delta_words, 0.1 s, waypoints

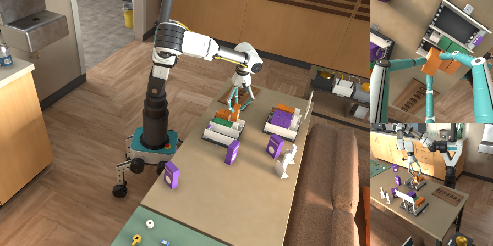R 316 836 1177, 9 99 11, -91 4 42, 36, tips 0 -17 196, 26 10 199, -26 10 199. Base. Camera 1781, 5 63 78, 100 -8 0

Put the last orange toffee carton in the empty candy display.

R left 7 down 10 away 4 tipaway 1 ccw 1 tipleft 1 close 15t500504498i477495493m523495494 B500500500
